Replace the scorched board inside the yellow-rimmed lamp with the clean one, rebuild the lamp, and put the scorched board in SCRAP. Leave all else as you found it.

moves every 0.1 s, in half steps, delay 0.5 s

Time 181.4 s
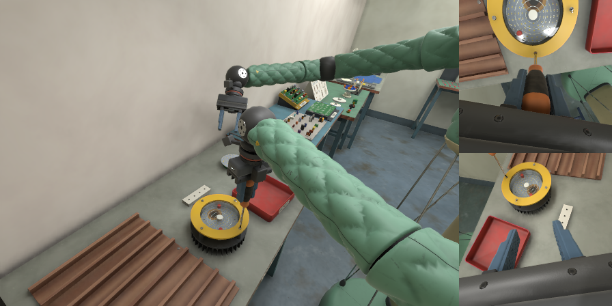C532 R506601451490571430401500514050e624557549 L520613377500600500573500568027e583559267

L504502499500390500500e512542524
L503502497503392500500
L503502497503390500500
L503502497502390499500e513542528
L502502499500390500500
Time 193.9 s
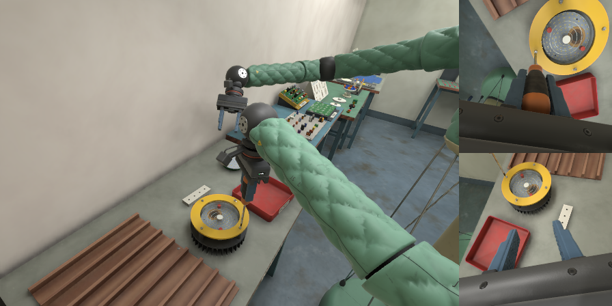C532 R506601451490571430401500514050e625557549 L520611377500600500489500599027e586567269

L502496499500608500500
L503496497500608500500
L502496496500608500500e485472507
L502496496500610500500
L500496497500608500500
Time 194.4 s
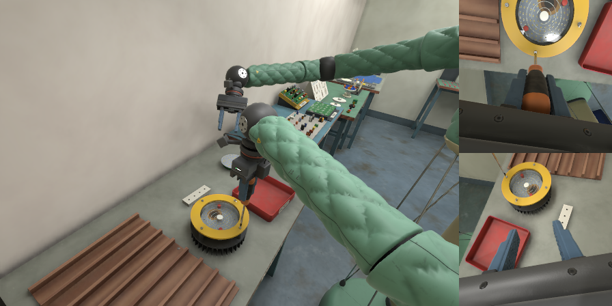C532 R506601451490571430401500514050e625557549 L520611377500600500578500563027e582557266

L502496499502608499500e485474510
L502496499500608500500
L502494499500610500500
L503498500500608500500
L502496499500604500500
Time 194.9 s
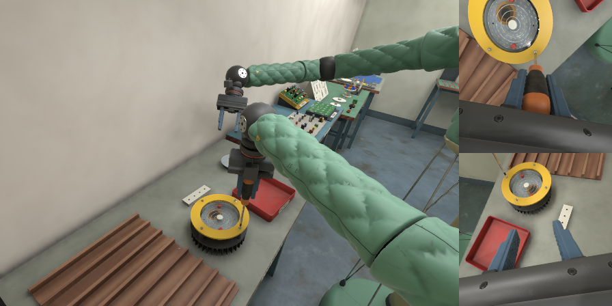C532 R506601451490571430401500514050e625556549 L520611377500600500598500480027e580551265

L502498499500564500500
L502494499500524500500
hold
hold
L503508497501496502500e496504511
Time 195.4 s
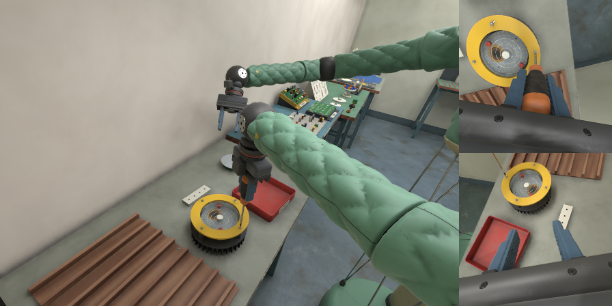C532 R506601451490571430401500514050e625557549 L520611377500600499529499404027e578543265

L503516497501490502500
L503512497500480500500
L502502499500464500500
L502502499500434500500
L503500497502408499500
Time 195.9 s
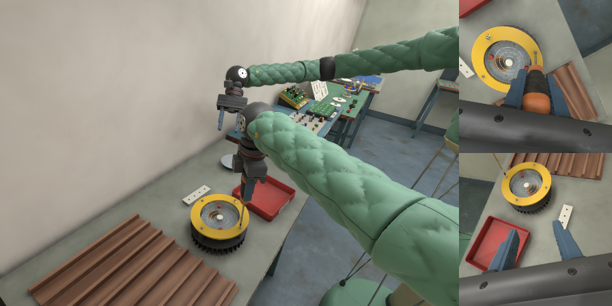C532 R506601451490571430401500514050e625556549 L520611377500600500520500402027e577543265

L503502497501396502500e504530512
L503502497501394502500
L503500497500392500500
L503500497503394500500
L503500497501392502500e506532513
